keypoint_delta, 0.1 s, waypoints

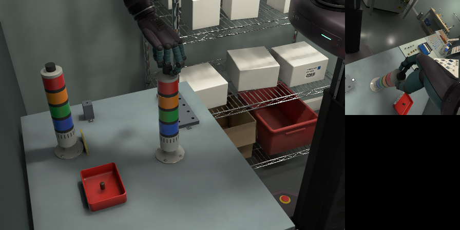R -21 532 908, -1 100 0, 75 1 -66, 34, tips 15 22 124, 24 71 125, 6 71 125, -10 40 66, -22 39 60. Base. Camera 833, -1 60 80, 100 2 0

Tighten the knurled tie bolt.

R498499498485501470520500529t500499500i499500500m500500500r500500499l501500500 B501500500
